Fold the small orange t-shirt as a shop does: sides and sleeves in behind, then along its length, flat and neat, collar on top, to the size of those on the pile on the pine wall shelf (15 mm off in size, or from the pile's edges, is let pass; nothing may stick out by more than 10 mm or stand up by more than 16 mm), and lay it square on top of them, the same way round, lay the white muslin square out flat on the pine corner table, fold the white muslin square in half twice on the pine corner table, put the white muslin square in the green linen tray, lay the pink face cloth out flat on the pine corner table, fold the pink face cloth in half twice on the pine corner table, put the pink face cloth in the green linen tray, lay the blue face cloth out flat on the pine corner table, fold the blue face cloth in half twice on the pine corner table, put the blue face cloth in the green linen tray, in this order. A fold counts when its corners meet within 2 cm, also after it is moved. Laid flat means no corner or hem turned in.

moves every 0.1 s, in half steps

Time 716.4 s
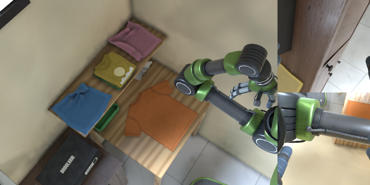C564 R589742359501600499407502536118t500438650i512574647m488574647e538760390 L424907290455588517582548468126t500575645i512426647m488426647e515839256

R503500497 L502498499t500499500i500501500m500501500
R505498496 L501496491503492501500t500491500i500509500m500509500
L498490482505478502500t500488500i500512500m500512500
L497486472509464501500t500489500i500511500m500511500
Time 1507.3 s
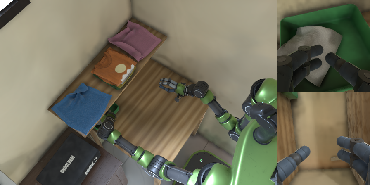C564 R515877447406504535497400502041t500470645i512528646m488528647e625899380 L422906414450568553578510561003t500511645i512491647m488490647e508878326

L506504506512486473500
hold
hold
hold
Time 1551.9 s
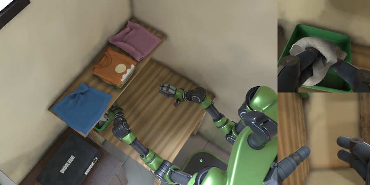C564 R515895447406504535497400502041t500470645i512528646m488528647e625917380 L429889413432556548551489585000t500508645i512500646m488498646e517902325

L550476473487516523500
L548478473486514522500
L535484480489512517500
hold
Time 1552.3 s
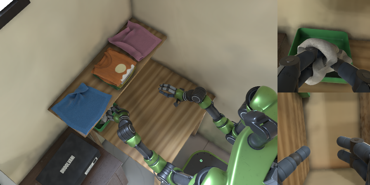C564 R515895447406504535497400502041t500470645i512528646m488528647e625917380 L437885409430551550559502581000t500508645i512500646m488498646e521904322

hold
hold
hold
hold
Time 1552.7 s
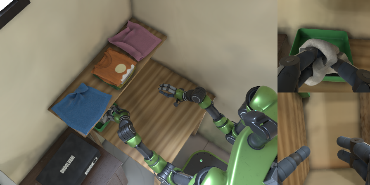C564 R515895447406504535497400502041t500470645i512528646m488528647e625917380 L437885409430551550559503580000t500508645i512500646m488498646e521905322

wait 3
R502498499
R502494499 L502500499
R502490499e500490500 Le505494496
R502484499e500484500 Le507488496
R501480497e500478500 Le510484492
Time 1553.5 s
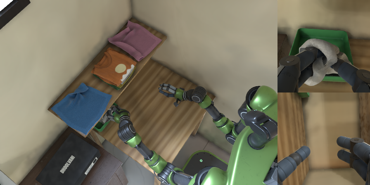C564 R515894447406504535497400502041t500470645i512528646m488528647e625916380 L437885409430551550559503581000t500508645i512500646m488498646e522904322

R501476497e500474500 Le510482492
R501470497e498472501 Le512480492
R502466499e498468501 Le511476490
R502462499e498462501 L501500497e513472489
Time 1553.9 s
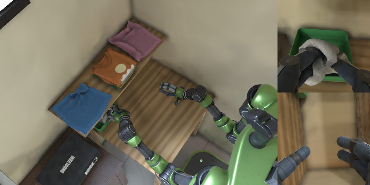C564 R515890447406504535497400502041t500470645i512528646m488528647e625911380 L437885409430551550559503581000t500508645i512500646m488498646e523901320

R502458499e498458501 Le515468489
R501454497e498454501 Le517464488
R501452497e498452501 Le517462488
R501448497e498448501 Le517458488
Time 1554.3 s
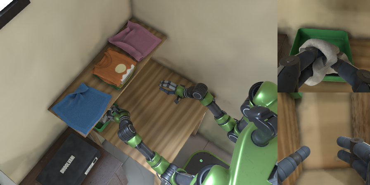C564 R515883447406504535497400502041t500470645i512528646m488528647e625905380 L437885409430551550559503581000t500508645i512500646m488498646e526895318

R502444499e498446501 Le516456486
R502442499e498444501 Le517454488
R502440499e499444503 Le515452489
R502438499e497444503 Le515452489
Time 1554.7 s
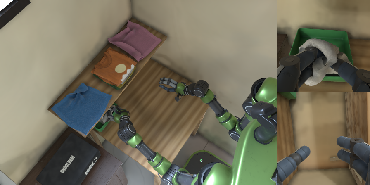C564 R515874447406504535497400502041t500470645i512528646m488528647e625896380 L437885409430551550559503581000t500508645i512500646m488498646e528888316

R502436499e497444503 Le513450489
R501436497e495442504 Le513450489
R501436497e495442504 Le512448492
R501436497e497442503 Le512448492
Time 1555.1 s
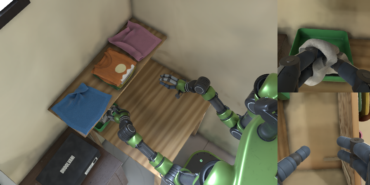C564 R515864447406504535497400502041t500470645i512528646m488528647e625887380 L437885409430551550559503580000t500508645i512500646m488498646e530881315

R502438499e497442503 Le510448492
R502440499e499442503 Le508446493
R502440499e498442501 Le508446493
R501442497e498442501 Le507446496
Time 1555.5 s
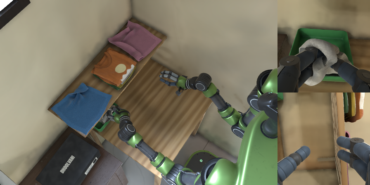C564 R515855447406504535497400502041t500470645i512528646m488528647e624878380 L437885409430551550559503580000t500508645i512500646m488498646e532872313

R501442497e498442501 Le507446496
R501442497e498442501 Le505446496
R502442499e498442501 Le503444497
R502444499e500442500 Le504444499
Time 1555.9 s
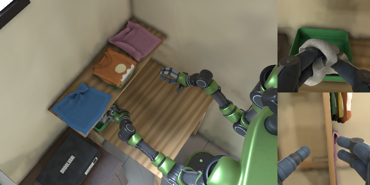C564 R515847447406504535497400502041t500470645i512528646m488528647e624869380 L437886409430551550559503580000t500508645i512500646m488498646e533864313

R502446499e502442499 Le502442499
R501450497e503442497 Le500442500
R501454497e503444497 Le498444501
R501458497e502452499 Le499450503
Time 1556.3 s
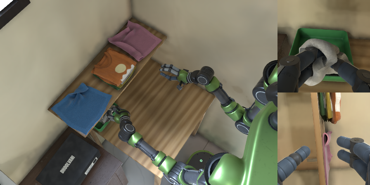C564 R515838447406504535497400502041t500470645i512528646m488528647e625860380 L437886409430551550559503581000t500508645i512500646m488498646e533855312

R502462499e500460500 Le499458503
R502466499e498466501 L502496499e497464503
R502470499e498472501 Le497470503
R501474497e498476501 Le499474503
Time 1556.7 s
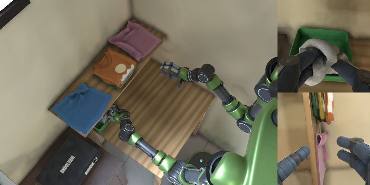C564 R515833447406504535497400502041t500470645i512528646m488528647e625854380 L437886409430551550559503580000t500508645i512500646m488498646e533849313

R501478497e498480501
R501482497e498486501
hold
hold
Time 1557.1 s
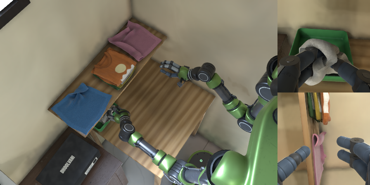C564 R515830447406504535497400502041t500470645i512528646m488528647e625852380 L437885409430551550559503581000t500508645i512500646m488498646e533846313

hold
hold
hold
L517494488494504506500
L533490478486510513500
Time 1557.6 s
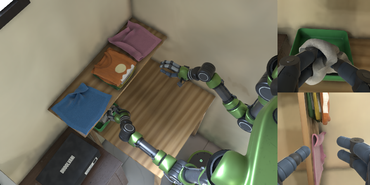C564 R515830447406504535497400502041t500470645i512528646m488528647e625852380 L438885408430550550560505580000t500508645i512500646m488498646e533846313

L547488469479514520500
L552486466477516520500
L552486466477518520500
L552488466475518521500
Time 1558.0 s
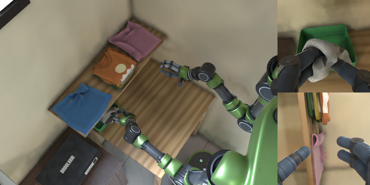C564 R515830447406504535497400502041t500470645i512528646m488528647e625852380 L446883404429549550565521573000t500508645i512500646m488498646e539849308

R502498499 L552488466475518521500
L552488466475518521500
L552484466475518521500
L550482468476516523500
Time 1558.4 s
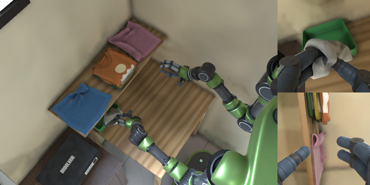C564 R515830447406504535497400502041t500470645i512528646m488528647e625852380 L453882398428547551569538562000t500508645i512500646m488498646e546851303

L547476469477516525500
L543472471475516525500
L539466472476516527500
L538462474474516528500
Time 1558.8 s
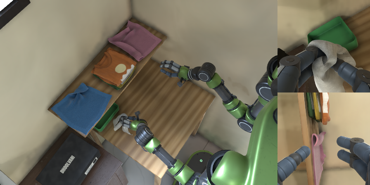C564 R515830447406504535497400502041t500470645i512528646m488528647e625852380 L460877394426544551567555550000t500508644i512500646m488498646e552851298

L536458475474516530500
L535458473474516530500
L535458473476518529500
L535458473476518529500
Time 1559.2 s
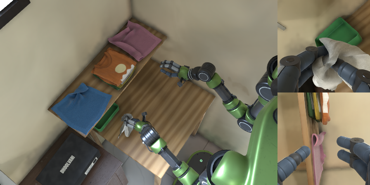C564 R515830447406504535497400502041t500470645i512528646m488528647e625852380 L465871390424539553561571536000t500508644i512500646m488498646e556852294

L534456476477518531500
L534452476477518531500
L531446479479520532500
L527440480482520534500
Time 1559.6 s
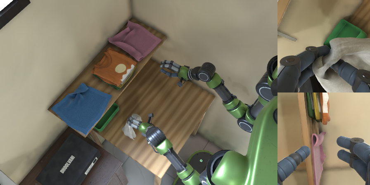C564 R515830447406504535497400502041t500470645i512528646m488528647e625852380 L470863387424533556551584520000t500508644i512500646m488498646e560852290

L523432482484524533500
L521428482486524534500
L520426483486526534500
L520426483486526534500
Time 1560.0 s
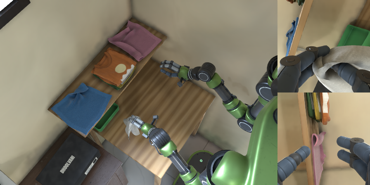C564 R515830447406504535497400502041t500470645i512528646m488528647e625852380 L474852384427524564537593507000t500508644i512501646m488498646e562851287

L518424483486526534500
L518424483486526534500
L518424485486528534500
L518426485488526532500
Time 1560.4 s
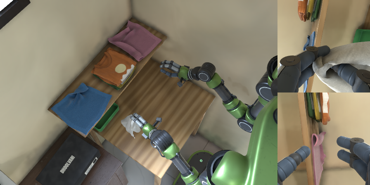C564 R515830447406504535497400502041t500470645i512528646m488528647e625852380 L476840382433516573520598496000t500508644i512501646m488498646e564851286

L515446489491518524500
L510468492
L505486496498504507500
hold
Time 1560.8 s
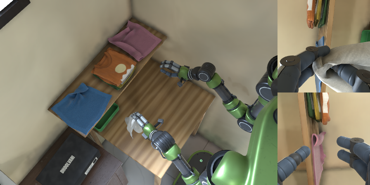C564 R515830447406504535497400502041t500470645i512528646m488528647e625852380 L478835381437513576511599492000t500508644i512501646m488498646e564851286

hold
hold
hold
hold
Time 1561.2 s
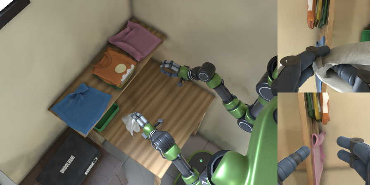C564 R515830447406504535497400502041t500470645i512528646m488528647e625852380 L478835382437513576511599492000t500508644i512501646m488498646e564851286

hold
hold
hold
hold
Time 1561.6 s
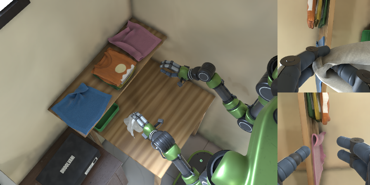C564 R515830447406504535497400502041t500470645i512528646m488528647e625852380 L478835382437513576511599492000t500508644i512501646m488498646e564851286

hold
hold
hold
hold
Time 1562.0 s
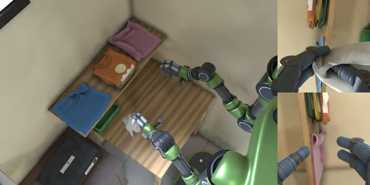C564 R515830447406504535497400502041t500470645i512528646m488528647e625852380 L478835382437513576511599492000t500508644i512501646m488498646e564851286

hold
hold
hold
hold
